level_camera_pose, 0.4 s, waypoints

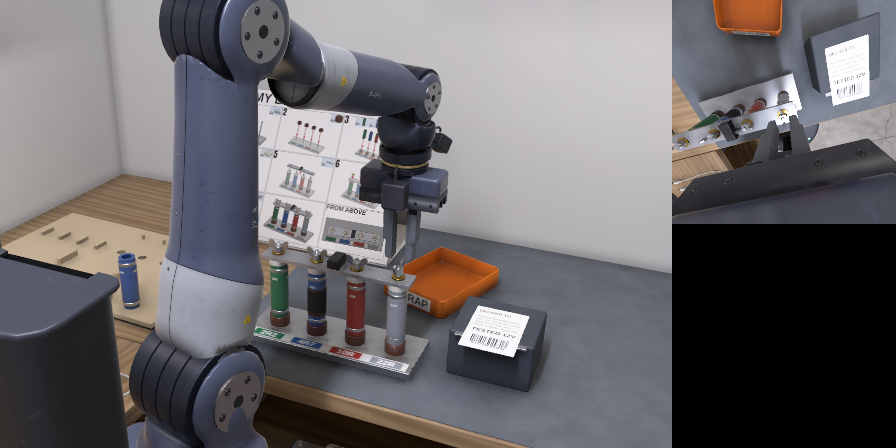R 96 470 972, 0 100 0, 92 0 -40, 18. Camera 652, 0 41 91, 100 -1 0
R524617493500600500592500460018

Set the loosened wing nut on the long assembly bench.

R524623493500600500592500460018
